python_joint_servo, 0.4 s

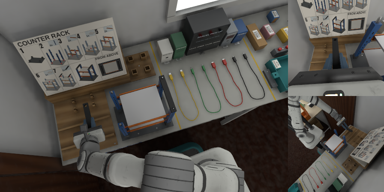R joints -62 30 117 94 -45 137, 456 401 1024, 78 -4 -62, -6 -100 -1, 21. Torso joints 553. Camera 206 235 1894, 30 -10 -95, -35 -94 -1
arm.servo_j([-1.075, 0.519, 2.044, 1.644, -0.788, 2.393])
arm.gripper.move(0.021)
torso.move(0.553)

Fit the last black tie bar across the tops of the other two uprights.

arm.servo_j([-1.014, 0.291, 2.186, 1.693, -0.775, 2.258])
arm.gripper.move(0.000)
